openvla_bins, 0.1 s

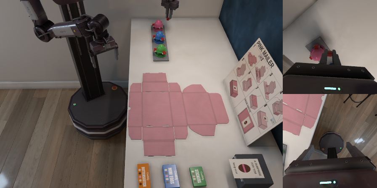R -180 -166 1094, 0 66 75, -86 38 -33, 110. L 192 -543 1521, 0 66 75, 80 45 -40, 15. Base. Camera 1698, -1 -66 -75

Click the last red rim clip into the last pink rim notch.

128 128 128 128 128 128 255 126 131 126 129 150 154 1 128 128 128
